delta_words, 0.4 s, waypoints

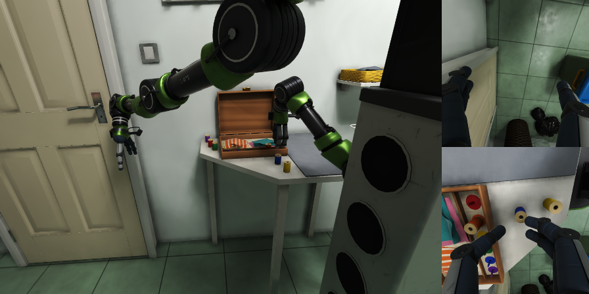R 225 327 805, 0 100 0, 6 0 -100, 29, tips 0 -24 146, 12 23 146, -12 23 147. L -422 382 815, 0 100 0, 7 0 -100, 126, tips 0 75 145, 12 -74 147, -12 -74 147. Base. Camera 1200, -1 39 92, 100 4 0

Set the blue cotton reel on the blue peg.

R right 2 down 5 near 9 tipaway 0 open 1t500501500i500500500m500500500 L right 0 B500500500
